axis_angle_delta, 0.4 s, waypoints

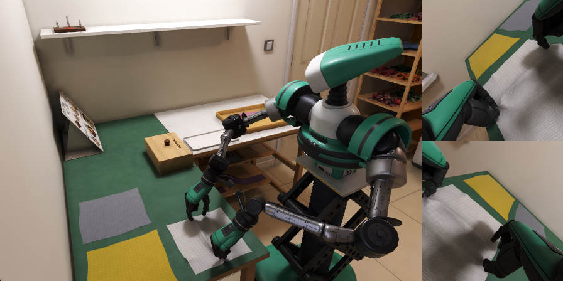R 566 -81 27, 1 0 -100, 99 14 1, 25, tips 14 19 124, 15 74 125, 6 44 74, -10 40 66, -21 39 60. L 561 121 21, 0 1 -100, -99 12 0, 0, tips 15 -39 124, 17 -53 125, 7 -45 63, -10 -43 56, -22 -42 51. Base. Camera 875 731 815, -36 -81 -47, -91 41 0

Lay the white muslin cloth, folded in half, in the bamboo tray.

right position: 0.1 0.1 -0.2; rotation: 0.20 0.98 0.08 0.1; gripper: 2.9; thumb: 0.0 -0.4 0.0; index: 0.0 0.4 0.0; middle: 0.0 0.0 0.0; ring: 0.0 0.0 0.0; little: 0.0 0.0 0.0
left position: 0.0 0.0 0.1; thumb: 0.1 -1.7 -0.6; index: 0.2 1.5 -0.6; middle: 0.0 0.0 0.1; ring: -0.1 0.0 0.0; little: 0.1 0.1 0.1
base: 0.0 0.0 0.0
